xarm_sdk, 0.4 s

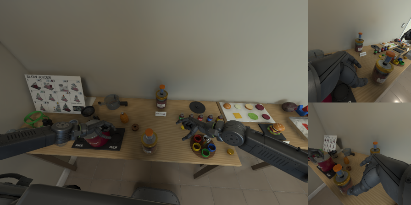R 391 -84 270, -24 70 -67, 95 33 0, 48, tips 13 -2 105, 13 81 105, 5 37 62, -8 34 55, -18 33 50. L 365 257 212, -14 -73 -67, -98 19 0, 20, tips 12 -17 104, 13 -62 106, 5 -37 62, -8 -34 55, -18 -33 50. Camera 130 10 749, 66 8 -75, 12 -99 0
right.set_servo_cartesian([391.2, -84.0, 270.4, -179.8, -48.2, 108.8])
right.set_gripper_position(509)
right.move_thumb(12.9, -2.1, 104.6)
right.move_index(12.8, 81.1, 105.4)
right.move_middle(5.3, 36.6, 62.2)
right.move_ring(-8.4, 33.6, 55.4)
right.move_little(-18.2, 33.1, 49.6)
left.set_servo_cartesian([364.5, 257.4, 212.2, 179.6, -48.0, -100.6])
left.set_gripper_position(215)
left.move_thumb(12.4, -16.5, 104.3)
left.move_index(12.8, -62.2, 105.5)
left.move_middle(5.3, -36.7, 62.0)
left.move_ring(-8.1, -33.5, 55.1)
left.move_little(-17.9, -32.6, 49.9)

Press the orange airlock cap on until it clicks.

finish()
